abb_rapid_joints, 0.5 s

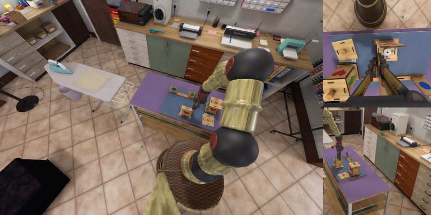R joints 14 14 39 102 1 25 6, 494 -109 161, 0 1 -100, 36 93 1, 3. Torso joints 410. Base. Head 0 62. Camera 42 190 1022, 46 0 -89, 0 -100 0
MoveAbsJ [13.6,14.3,39.0,101.6,1.5,24.8,6.0], vmax, fine, tool0;
g_MoveTo 2.7;
Set_torso [410.0];
Set_base [0.0,0.0,0.0];
Set_head [0.0,62.1];

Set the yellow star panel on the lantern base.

MoveAbsJ [12.9,14.8,39.1,101.3,1.5,24.6,6.8], vmax, fine, tool0;
g_MoveTo 0.0;
Set_base [0.0,0.3,0.0];
Set_head [0.0,61.9];
